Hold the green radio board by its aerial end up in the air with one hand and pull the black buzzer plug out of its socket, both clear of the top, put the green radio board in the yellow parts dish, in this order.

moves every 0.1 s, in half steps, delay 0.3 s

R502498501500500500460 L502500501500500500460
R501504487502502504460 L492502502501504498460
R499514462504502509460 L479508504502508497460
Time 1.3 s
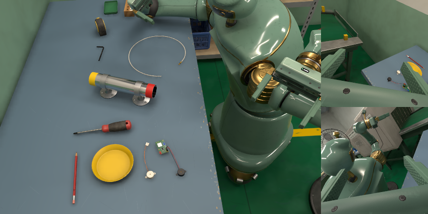C551 R495634475571507430434543438110e478683558 L561632357437529428424495565110e633669364

R497526435505504515480 L465516505501514494460
R496536416509506519500 L452522506502520492467
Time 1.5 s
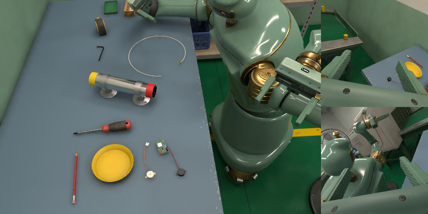C551 R495634474570508429433542439070e478683558 L560632358436529429424495565070e632669364

R496542405512510523500 L443528510503524490500
R496546400511510525500 L437532512503526488500
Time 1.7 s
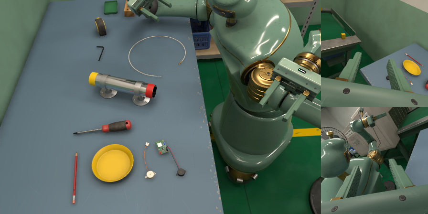C551 R495637468569512429431540440050e477682554 L557634358434531432427496569030e630669362

R495548399511510525500 L436534513503526488500
R495550399511510525500 L436534513504528486500
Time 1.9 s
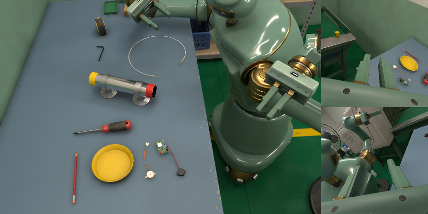C551 R494641458566521428426537444050e476679548 L551637359429534438433497574018e626670358

R495550399511510525500 L439538513505528487500e460516474
R494552401511510525500 L441540514504528489500e466518480
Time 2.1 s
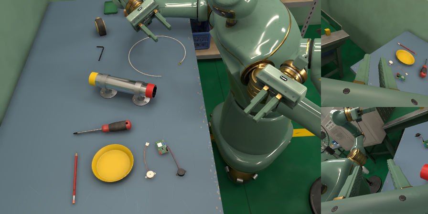C551 R494646447561529427421533447050e475676542 L544640360426538445440500580018e622670355

R493556403511510525500 L442542515504528489500
R492558404511510525500 L443542513503528488500
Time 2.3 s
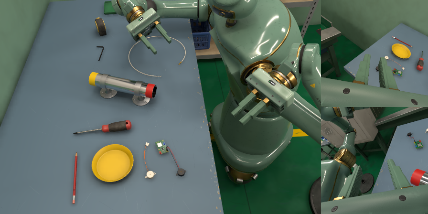C551 R493652437556537426417528451050e475673535 L537644361423543453449501586018e618672352

R492558404512510526500 L446544512503526488500
R493560405512510526500 L448546513504526489500
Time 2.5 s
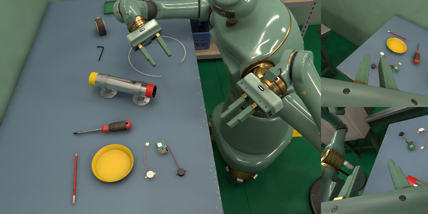C551 R492658427550545426414522454050e476670528 L531649363420547462458502591018e615673351

R494564408511510525500 L452550514504526489500
R492568412510510527500 L456552516504528489500
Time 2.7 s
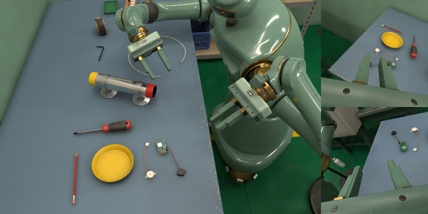C551 R491662419546550427411518457050e477669525 L527652363420550468465503593018e614674350

R493568414509510524500 L461550514504526489500
R494566420506508517500 L468546511503522490500
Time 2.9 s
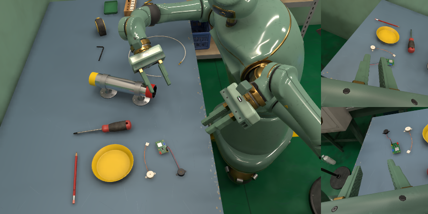C551 R490670407537559428408510461050e480666513 L520658365419555478476502597018e612674350

R495560430503504511500 L473540510502520492500e493508496
R497552442 L478536510501516494500
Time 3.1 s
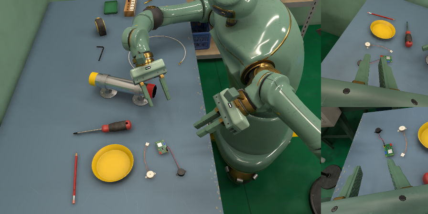C551 R489678398530565430407504464050e484665505 L515664367420559487485502599018e612674349

R499542455 L484528507501514494500
R499532467500502500500 L490522506503510495500
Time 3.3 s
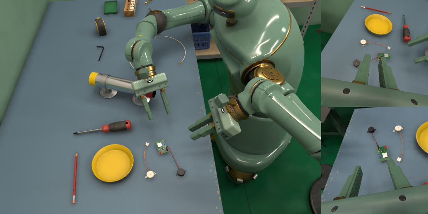C551 R489684391526567430406500465050e487666498 L512668368421562493492501600018e611675349

R501520479 L495514504501506498500
R501510491
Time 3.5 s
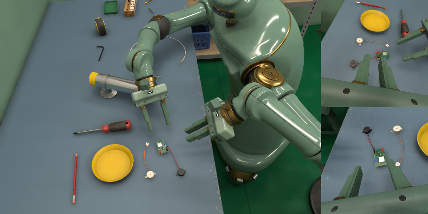C551 R489689386526567430406500465050e490669493 L510672368423563498497501600018e610675349

hold
hold
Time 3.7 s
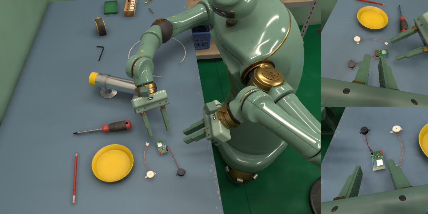C551 R489692383526567430406500466050e492670490 L509673369423564500500500600018e610675349

hold
hold
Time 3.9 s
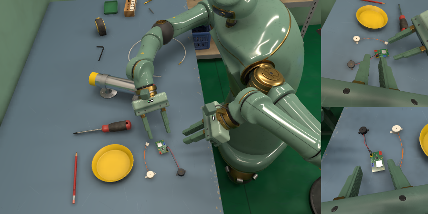C551 R489692383525567430406500466050e493670490 L509674369423564500500500600018e610675349

hold
R502496501 L502496501
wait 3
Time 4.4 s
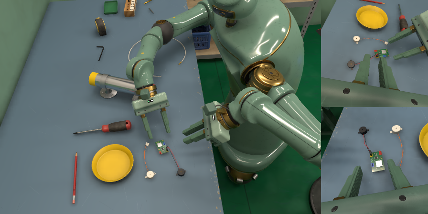C551 R489692383525567430406500466050e492670490 L509673369423564500500500600018e610675349

R501506494500500500490
R503512488498502499500
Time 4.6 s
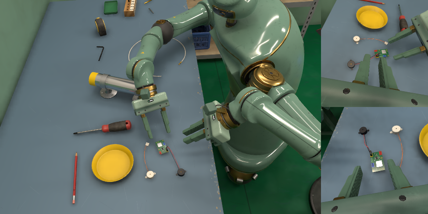C551 R489692383525567430406500466050e492670490 L510673369423564500500500600018e610675349

R503520483
R501522487
R501522491
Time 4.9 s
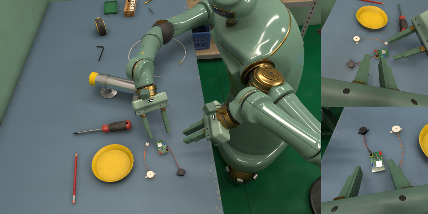C551 R489693382525567430406500466040e493670489 L509673369423564500500500600018e610675349

R500518496
R501514498
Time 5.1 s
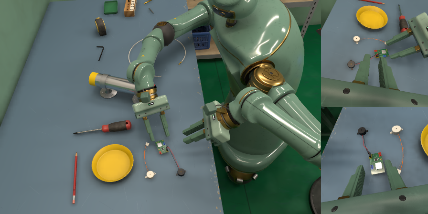C551 R489695380525566430406500467040e494672487 L509673369423564500500500600018e610675349

R502510501
hold
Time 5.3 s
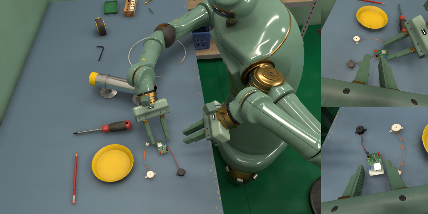C551 R489697380525566430406501467040e495673487 L509673369423564500500500600018e610675349

hold
hold
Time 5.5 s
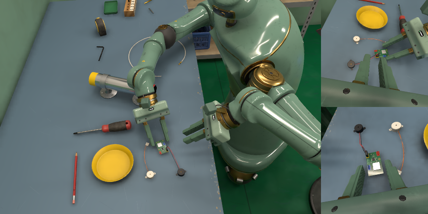C551 R489699379525566430406500467040e495674487 L509673369423564500500500600018e610675349

R500500500500500500460 L497502501
L496504500500502500500
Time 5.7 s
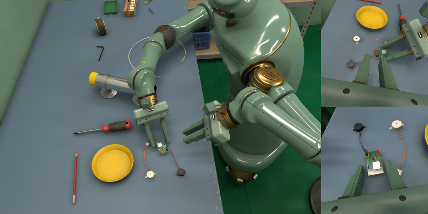C551 R489699379525566430406500467040e495674487 L510673369423564500500500600018e610675349

L493506500
R503498499500502500500 L493508500
R503488499500508500500e494486510 L493508500500502500500
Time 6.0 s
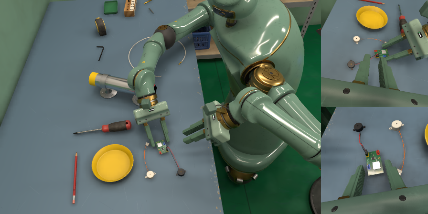C551 R488699379525566429406500467029e495674487 L509674369423564500500500600018e610675349

R504474498500516500500 L494508499
R506460497500526500500 L496506500
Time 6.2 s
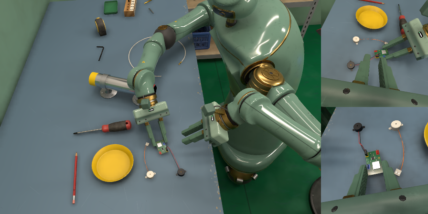C551 R488699379525566429406500467029e495674487 L508674369423564501501500600018e610675348

R513454494500532500500 L495506501
R520456493500532500500 L495506501500502500500
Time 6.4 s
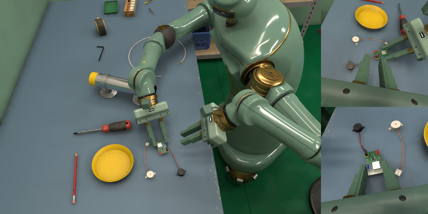C551 R488698379522566428404500471029e494671488 L507675369423564501502500600018e610675348

R524464491500530500500 L496506500
R521472492500524500500 L497504498
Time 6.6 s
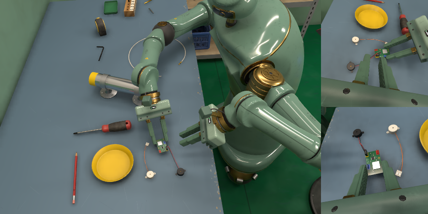C551 R489694379515566427402500481029e493668490 L507676369423564501502500600018e609675348

R516480493500518500500 L497502501
R509490496
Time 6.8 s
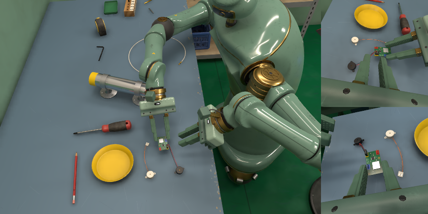C551 R491689378506566425400500492029e493663490 L506677369423564502503500600018e609675348

hold
hold
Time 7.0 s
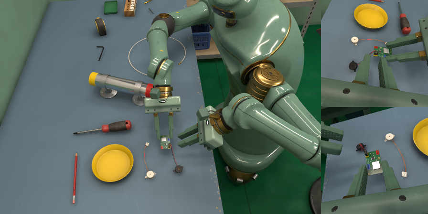C551 R493687377501566425400500499029e494662490 L506678368423564502503500600018e609675348

hold
hold
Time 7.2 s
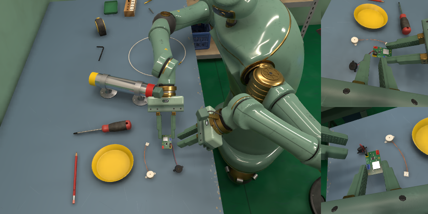C551 R494686376498566425400500503029e495660489 L505678368423564502503500600018e609675348

hold
L489510503500498500500
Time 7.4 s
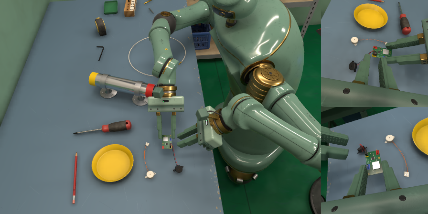C551 R494686376498566425400500502029e495660489 L505678369423564502503500600018e609675348

L476520505500496500500
L469524505500496500500
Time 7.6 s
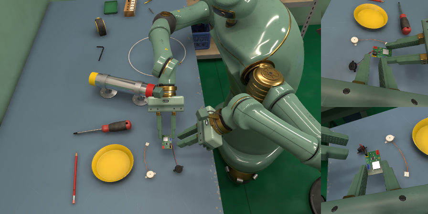C551 R494686376498566425400500502029e495660489 L505678369423564502503500600018e609675348

L469520505499496502500
L476516502
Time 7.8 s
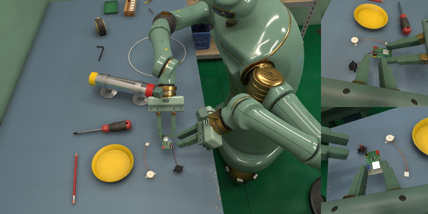C551 R494686376498566425400500502029e495660489 L504678369423564502502500600018e608675348

L483510501
L491504499
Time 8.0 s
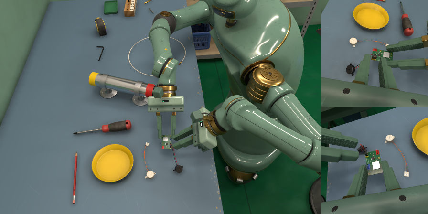C551 R494686376498566425400500502029e495660489 L500682369423564500500500600018e604674346

hold
hold
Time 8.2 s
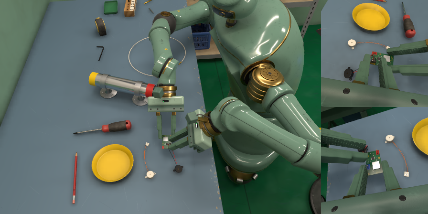C551 R494686376498566425400500502029e495660489 L498683369423564500500500600018e603674346

hold
hold
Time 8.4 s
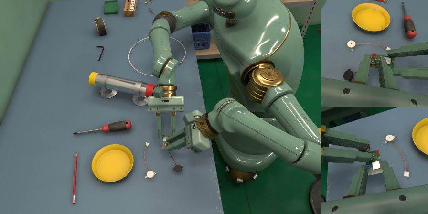C551 R494686376498566425400500502029e495660489 L497684369423564500500500600018e603674346

hold
hold
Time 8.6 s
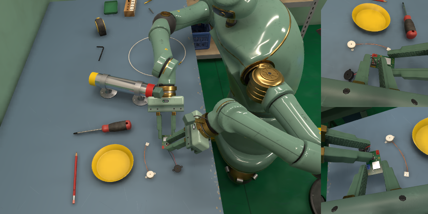C551 R494686376498566425400500502029e495660489 L497684369423564500500500600018e603674346

hold
hold
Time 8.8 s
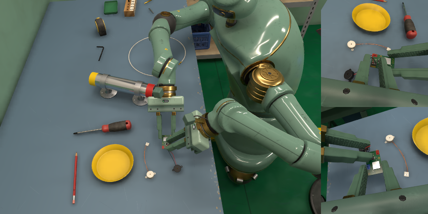C551 R494686376498566425400500502029e495660489 L497684369423564500500500600018e603674346

hold
hold
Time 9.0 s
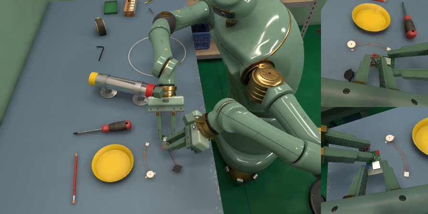C551 R494686376498566425400500502029e495660489 L497684369423564500500500600018e603674346

hold
hold
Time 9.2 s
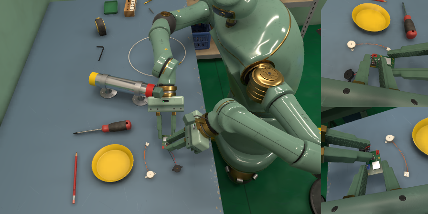C551 R494686376498566425400500502029e495660489 L497684369423564500500500600018e603674346

hold
L501498503500500500482
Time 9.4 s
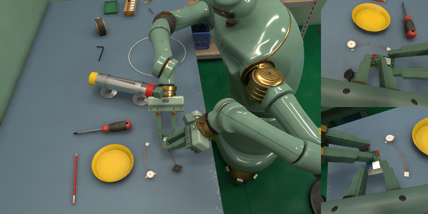C551 R494686376498566425400500502029e495660489 L497684369423564500500500600018e603674346

hold
hold
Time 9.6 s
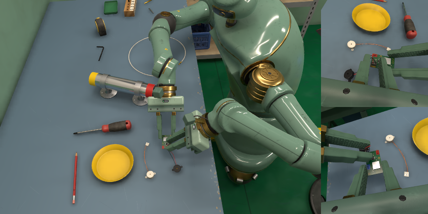C551 R494686376498566425400500502029e495660489 L497684369423564500500500600018e603674346

R502498501
hold
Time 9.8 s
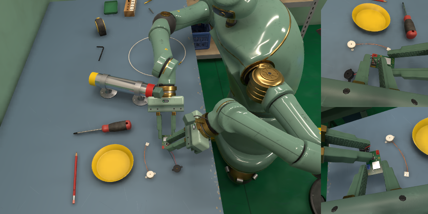C551 R494686376498566425400500502029e495660489 L497684369423564500500500600009e602674346

hold
hold
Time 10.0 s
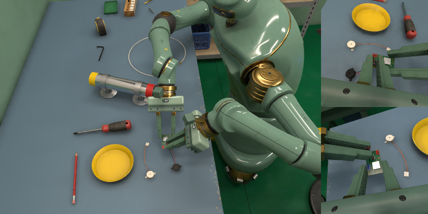C551 R494686376498566425400500502029e495660489 L497684369423564500500500600010e602674346

L502496501
L502494501
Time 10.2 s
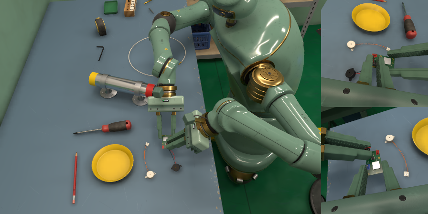C551 R494686376498566425400500502029e495660489 L497684369423564500500500600010e602674346

L500490500
L500488500
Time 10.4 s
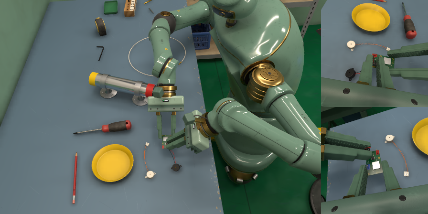C551 R494686376498566425400500502029e495660489 L497684369423564500500500600010e602674346

L502486501
L502484501
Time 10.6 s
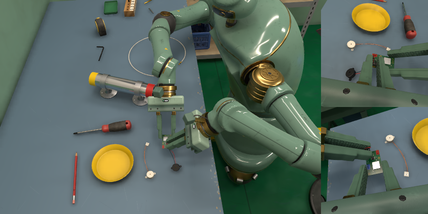C551 R494686376498566425400500502029e495660489 L497683369423564500500500600010e602674346

hold
hold
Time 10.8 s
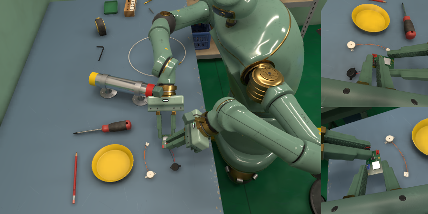C551 R494686376498566425400500503029e495660489 L497683369423564500500500600010e602674345

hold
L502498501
